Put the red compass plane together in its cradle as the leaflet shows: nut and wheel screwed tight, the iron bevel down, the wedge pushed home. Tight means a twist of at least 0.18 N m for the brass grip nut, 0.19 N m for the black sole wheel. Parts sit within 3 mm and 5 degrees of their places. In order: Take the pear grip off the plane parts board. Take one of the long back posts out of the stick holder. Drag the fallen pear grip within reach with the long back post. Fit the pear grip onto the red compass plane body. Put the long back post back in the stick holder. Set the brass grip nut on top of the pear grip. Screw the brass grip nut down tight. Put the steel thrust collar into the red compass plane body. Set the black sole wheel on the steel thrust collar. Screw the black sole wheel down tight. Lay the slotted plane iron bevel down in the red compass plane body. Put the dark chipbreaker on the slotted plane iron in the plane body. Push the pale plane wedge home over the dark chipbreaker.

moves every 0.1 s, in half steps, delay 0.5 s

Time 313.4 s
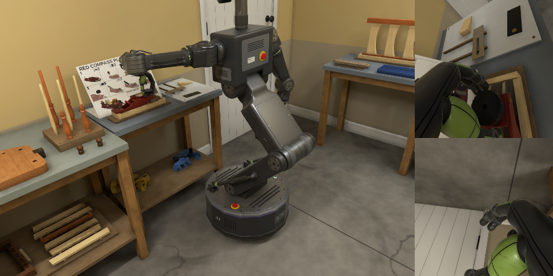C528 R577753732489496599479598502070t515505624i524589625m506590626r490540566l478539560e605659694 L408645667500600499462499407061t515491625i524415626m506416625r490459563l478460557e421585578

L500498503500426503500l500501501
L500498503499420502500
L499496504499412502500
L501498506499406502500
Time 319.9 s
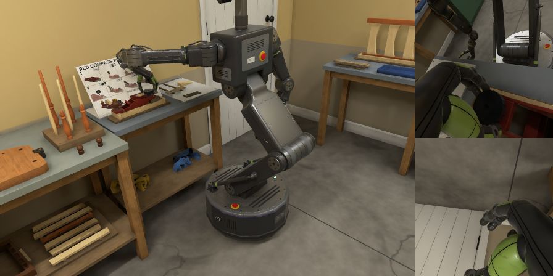C528 R577753732489496599480598501070t515505624i524589625m506590626r490540566l478539560e605659694 L408645668500600500400500491052t517486624i524419625m506419625r490457556l478458551e415585605

L503498500500414503500r500500502
L502500501499422502500r500500502l500500502
L500498503500426500500
L502498501502430501500e512494484
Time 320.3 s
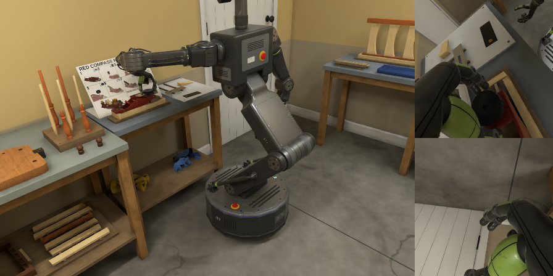C528 R577753732489496599479598502070t515505624i524589625m506590626r490540566l478539560e605659694 L408645667500600499435499424062t516492624i524415625m506415625r490459560l479461555e418584585

L503498502500430503500r500500501
L500498503499428502500
L499498504500426500500
L499498504500418503500
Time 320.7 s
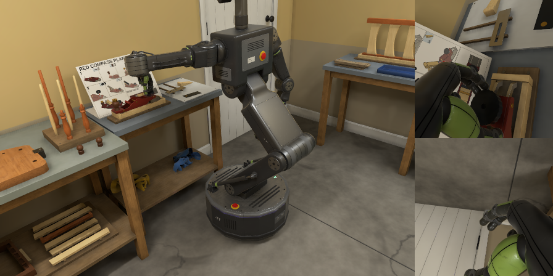C528 R577753732489496599479598502070t515505624i524589625m506590626r490540566l478539560e605659694 L408645667500600499494499400061t516491624i523415625m506415625r490459564l478461558e423585572

L500498503500412503500
L499498504500406503500
L499498504499400502500
L499498504499396502500e472486608
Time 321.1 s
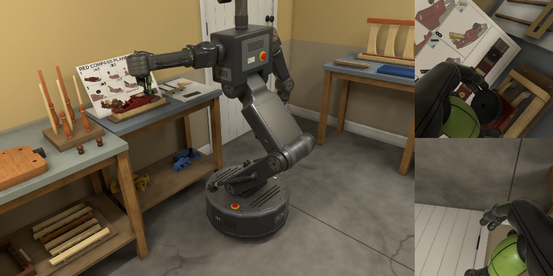C528 R577753732489496599479598502070t515505624i524589625m506590626r490540566l478539560e605659694 L409645667500600499545499411061t516491624i523415625m506415625r490459566l478461559e424584571

Re500500500 L500500503497394500500
L500500503497394500500
L502500504497396500500e496494598
L500498503497396500500e504464594
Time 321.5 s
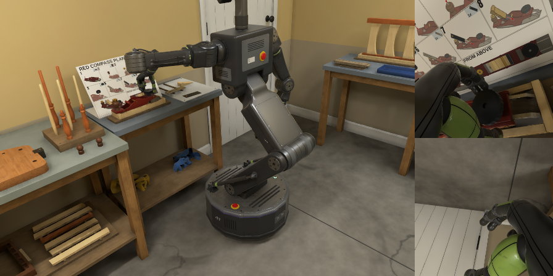C528 R577753732489496599479598502070t515505624i524589625m506590626r490540566l478539560e605659694 L409645667500600501593500464061t516491624i523415625m506415625r490459566l478461559e418583586

L500498500497398500500e513444585
L500496500497426500500e512456555
L502496501500468500500
L500498500
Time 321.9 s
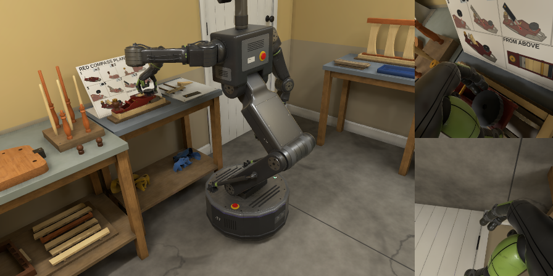C528 R577754732489496599479598501070t515505624i524589625m506590626r490540566l478539560e605660694 L408645667500600501595500532061t516491624i523415625m506415625r490459566l478461559e415582603

hold
hold
hold
Lt499495500i500505500m500505500
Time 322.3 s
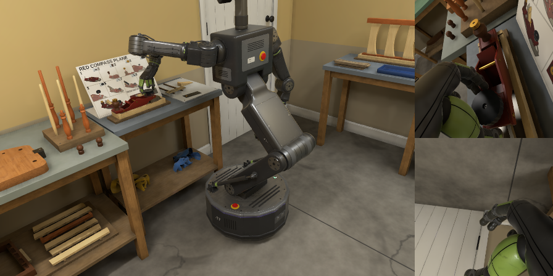C528 R577754732489496599479598501070t515505624i524589625m506590626r490540566l478539560e606660694 L408645668500600500552501585061t516491624i523415625m506415625r490459566l478461559e417574619

hold
L501498498500502500500i500505500m500505500
Lt500496500i501500500m500499500
L502498501500502500500t500496500i500499500m500499500
Lt500496500
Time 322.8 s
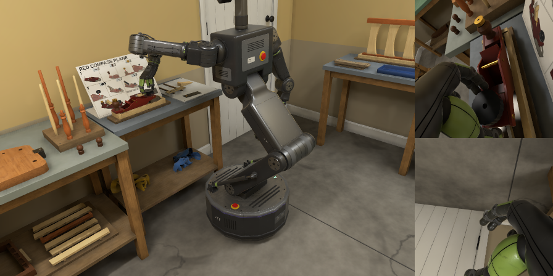C528 R577753732489496599479598501070t515505624i524589625m506590626r490540566l478539560e605659694 L408645668500600500550500587061t516491624i523415625m506415625r490459566l478461559e417574620

L502498501500502500500t500496500
L500500500500510500500t500496500
L498500499500544500500t500498500i500502500m500501500
L501498498500582500500t500494499i500505500m500504500r500500498l501500499
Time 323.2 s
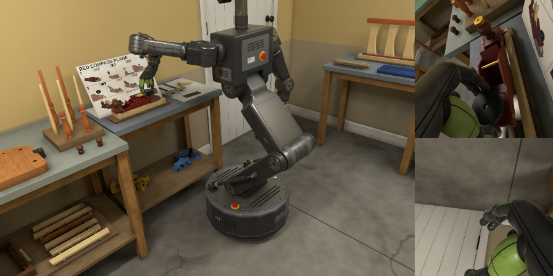C528 R577753732489496599479598502070t515505624i524589625m506590626r490540566l478539560e605659694 L408645668500600500551500586052t515486624i524419625m506419625r490459566l478461559e417574619

L502498497500600497500t500489498i500506500m500507499r500500497l501500497e498486434
L501498496500602497500t500488498i500506500
L501500496501602498500t499487498i499507500m500507499r500500497
L500500497501602498500i499506499r500500497l500500498
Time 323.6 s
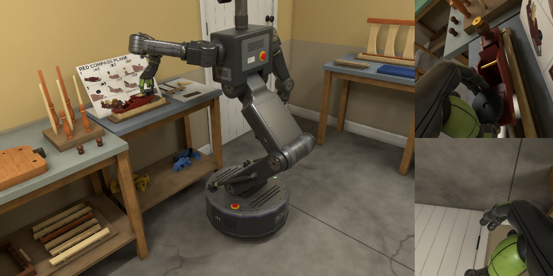C528 R577753732489496599479598501070t515505624i524589625m506590626r490540566l478539560e605659694 L408645668500600500554500584050t515483625i524418625m506418625r490459566l478461559e417573619

L500500497501604498500l500500498
L500500497501602498500t499486498r500500497l500499498
L500500497501596498500
L500500497501590498500r500499497l500499498
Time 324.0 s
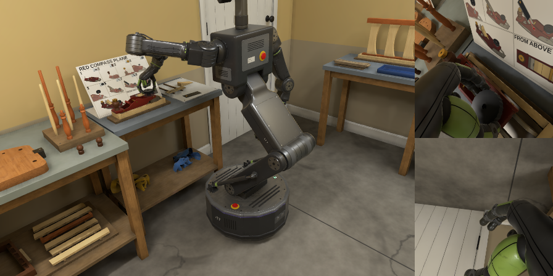C528 R577753732489496599479598502070t515505624i524589625m506590626r490540566l478539560e605659694 L409645668501600499595499531048t516483624i524420625m506419625r490460563l479460557e417572606

L500502497501582498500
L498502499501574498500
L498502499500570497500t498487498i500506500r499499498l500499498
L498502499500568497500
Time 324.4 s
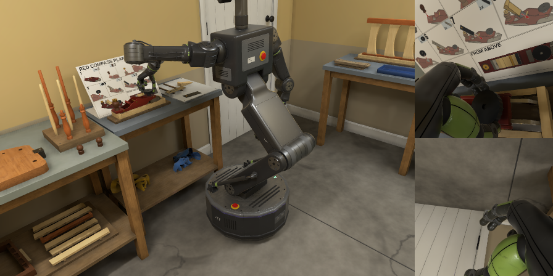C528 R577753732489496599479598502070t515505624i524589625m506590626r490540566l478539560e605659694 L409645667501600499590499456047t516483625i523421625m506420625r490460560l479460555e420576583

L497502500500566497500e497510505
L497502500500568497500
L499500502500572497500r500499499e485518524
L498500503501580498500
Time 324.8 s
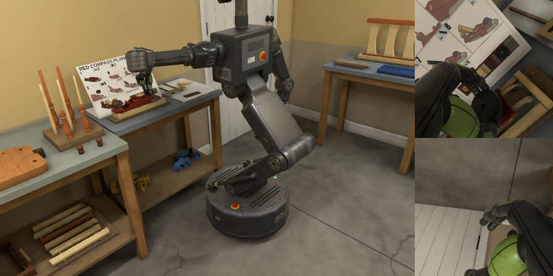C528 R577753732489496599479598502070t515505624i524589625m506590626r490540566l478539560e605659694 L409645667500600499541500409047t516482625i523420625m506419625r490459558l478459553e424581571

L498502503501586498500
L498500503500594497500
L499500504500602497500
L499500504500604497500
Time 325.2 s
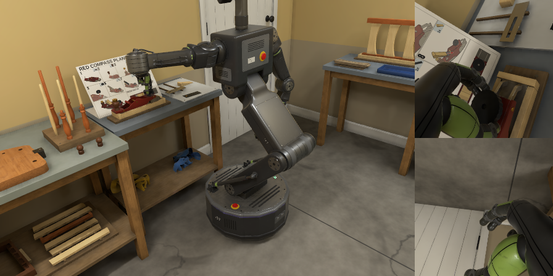C528 R577753732489496599479598502070t515505624i524589625m506590626r490540566l478539560e606660694 L408645667500600499498499400047t515482625i524420625m506419625r490458556l478458551e424582572

L499500504500604500500
L501500506500604500500e490498601
L501498506498596499500
L503498507497558500500e500492559
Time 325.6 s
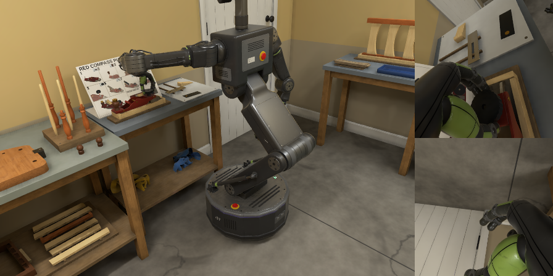C528 R577753732489496599479598502070t515505624i524589625m506590626r490540566l478539560e605659694 L408645666500600500439500421047t515482625i524421625m506420625r490457556l478458551e419585583

hold
hold
hold
L500498503t498490498i499504499m500504499
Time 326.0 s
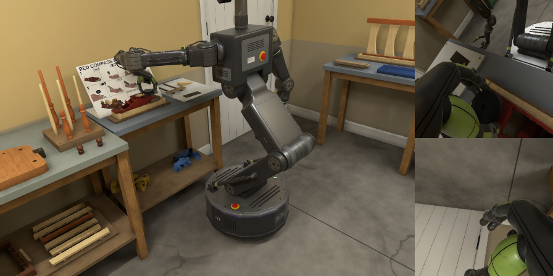C528 R577753732489496599480598502070t515505624i524589625m506590626r490540566l478539560e605659694 L407646667500600501401500486047t515483625i524421625m506420625r490457556l478458551e415586603

L502498501500492500500t500497500i500501500m500501500
L502498501499456502500t500502500i500499500m500499500
L502500501499418502500t500503500i500496500m500497500e503498431
L502500497499400502500t501506500i500495500m500495500r500500501
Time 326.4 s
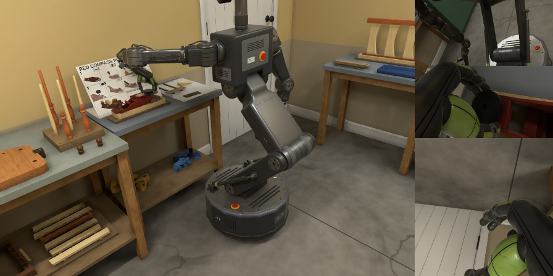C528 R577753732489496599480598502070t515505624i524589625m506590626r490540566l478539560e605659694 L407646667500600500401500512047t516483625i524421626m506420625r490457556l478458551e415585610

L502498497499396502500t500508500i500494500m500495500r500503503l500501501
L502498497500396500500i500498500m500498500r500502506l501502505
L503498500500396500500t499503500r500501504l500502504e527494407
L503496500499404502500r500500507l501501506
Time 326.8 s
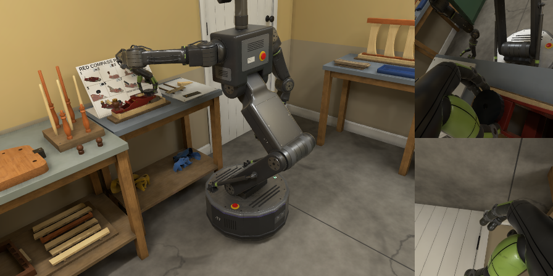C528 R577753732489496599479598501070t515505624i524589625m506590626r490540566l478539560e605659694 L407646667500600500401500490050t515485625i524419625m506419625r490457556l478458551e415585607

L504498501500412503500t500499500
L502500501500418503500l501501504
L502498501500424503500r500500502l500500502
L503498502500428500500
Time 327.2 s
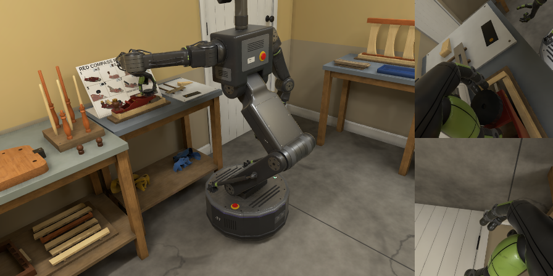C528 R577753732489496599480598502070t515505624i524589625m506590626r490540566l478539560e606660694 L407646666500600499436499423063t515492625i524414625m506415625r490460560l478460554e418586587

L503498502500430500500
L500498503499428502500
L500498503500428503500
L499498504500422503500
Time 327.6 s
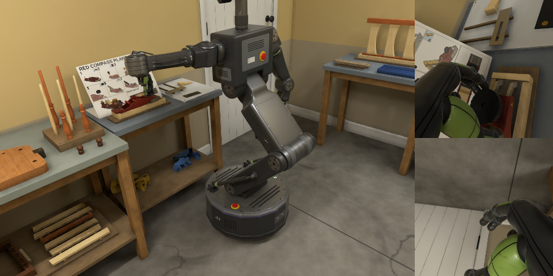C528 R577753732489496599479598502070t515505624i524589625m506590626r490540566l478539560e605659694 L408646666500600499495499400062t515492625i524415625m506415625r490460565l479461559e423585573

L499498504500414503500e478490548
L501498506499408502500
L499498504499402502500
L499498504499398502500e471488602
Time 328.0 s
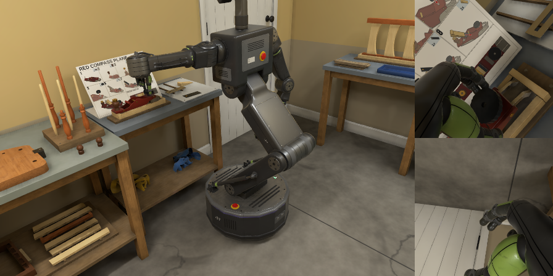C528 R577753732489496599479598502070t515505624i524589625m506590626r490540566l478539560e605659694 L408646666500600499547499412062t515492625i524415625m506415625r490460566l478461559e425585570

L499498504499396502500
L499498504499396502500
L499500504497396500500e493498603
L500500503496396499500e500474596
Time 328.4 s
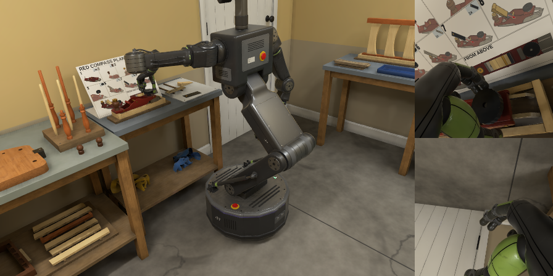C528 R577753732489496599479598502070t515505624i524589625m506590626r490540566l478539560e605659694 L409646667500600500594500467062t515492625i524415625m506415625r490460566l478461560e419583584

L500498503497396500500e509450590
L500496503499412502500e513448571
L500496500500452500500
L500496500498484499500
